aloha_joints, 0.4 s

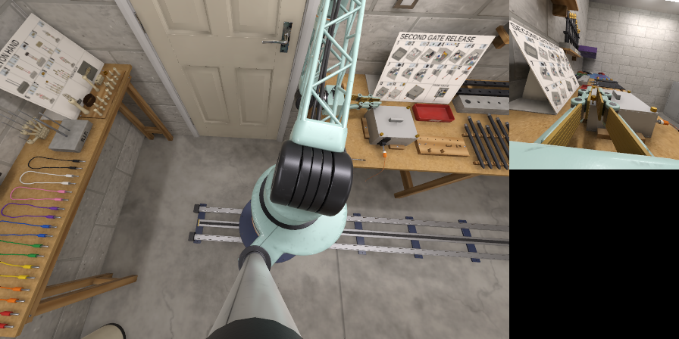R joints 59 74 125 -100 94 19, 51 -675 924, -75 -66 0, -66 75 -1, 12. Torso joints 224. Base. Head -45 69. Camera 20 170 1627, 26 -26 -93, -71 -71 0
[1.025, 1.300, 2.175, -1.742, 1.633, 0.335, 0.07, 0.224, 0.000, 0.000, 0.000, -0.787, 1.199]

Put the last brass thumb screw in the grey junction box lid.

[1.026, 1.306, 2.171, -1.744, 1.633, 0.337, 0.00, 0.224, 0.000, 0.000, 0.000, -0.787, 1.199]
